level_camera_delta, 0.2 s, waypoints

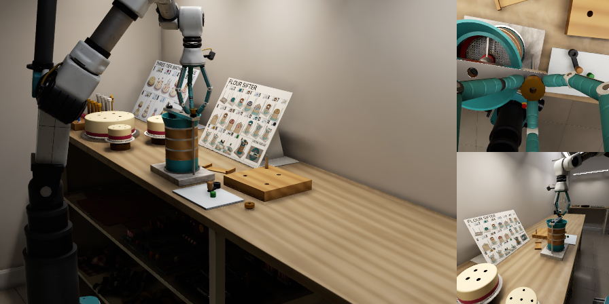R -114 427 2075, 0 100 0, 22 0 -98, 25, tips 0 -19 199, 16 11 199, -17 9 199. Base. Camera 674, 0 26 96, 100 0 0

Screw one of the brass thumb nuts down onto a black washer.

R500498500500478500502t500498500i501501500m499501500 B500500500
